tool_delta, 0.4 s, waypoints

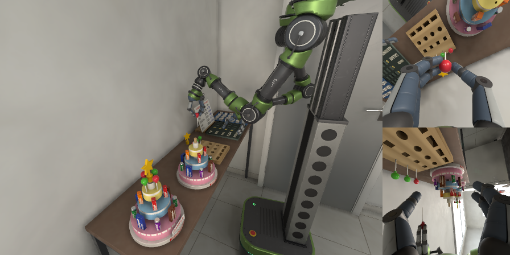R 236 512 1043, -61 57 -55, 67 0 -74, 100, tips 0 -59 146, 12 58 147, -12 58 147. L 15 384 1013, 4 100 0, -90 3 -44, 15, tips 0 16 145, 12 -15 147, -12 -15 146. Base. Camera 1514, -2 42 91, 100 5 0

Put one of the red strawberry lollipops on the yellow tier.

R500500500500500500501t500499500i500500500m500500500 L638616508497498460486t500491497i500508497m500507498 B500500500
